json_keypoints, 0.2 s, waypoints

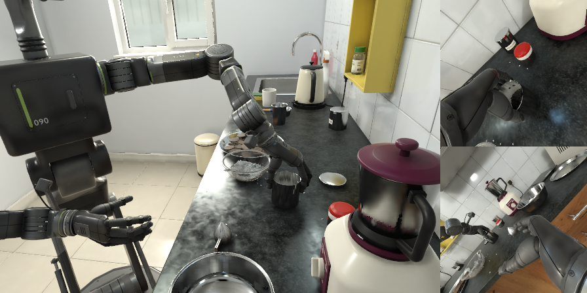R 396 88 996, -3 100 -9, 100 3 1, 96, tips 15 -11 123, 21 104 125, 4 104 125, -12 105 122, -28 100 105. L 527 468 969, 0 0 -100, -76 -65 0, 70, tips 16 -1 126, 21 -86 126, 4 -87 126, -13 -82 122, -28 -85 109. Camera 980 -40 1410, -76 50 -42, 57 82 -6
{"right": {"points": [399.7, -31.1, 1006.6, 337.6, 86.3, 995.7, 453.5, 90.4, 996.4], "thumb": [15.2, -10.8, 123.3], "index": [21.2, 104.0, 124.5], "middle": [4.1, 104.1, 125.0], "ring": [-12.3, 104.8, 121.5], "little": [-27.6, 100.0, 104.6]}, "left": {"points": [527.1, 468.3, 1089.2, 492.3, 438.5, 969.4, 560.7, 497.7, 969.0], "thumb": [15.5, -1.1, 125.5], "index": [21.2, -86.1, 125.9], "middle": [4.2, -87.1, 125.6], "ring": [-13.0, -82.4, 121.7], "little": [-27.9, -84.7, 109.2]}}

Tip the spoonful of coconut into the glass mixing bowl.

{"right": {"points": [399.7, -31.2, 1006.4, 337.6, 86.2, 995.5, 453.6, 90.3, 996.3], "thumb": [15.3, -11.0, 123.4], "index": [21.2, 104.1, 124.5], "middle": [4.1, 104.3, 125.0], "ring": [-12.3, 105.0, 121.5], "little": [-27.5, 102.3, 103.5]}, "left": {"points": [524.2, 489.4, 1088.5, 496.0, 464.6, 968.4, 552.5, 515.0, 968.6], "thumb": [15.8, -14.1, 126.6], "index": [20.7, -75.2, 125.6], "middle": [4.7, -76.9, 124.1], "ring": [-13.0, -82.0, 121.6], "little": [-27.8, -84.7, 109.2]}}
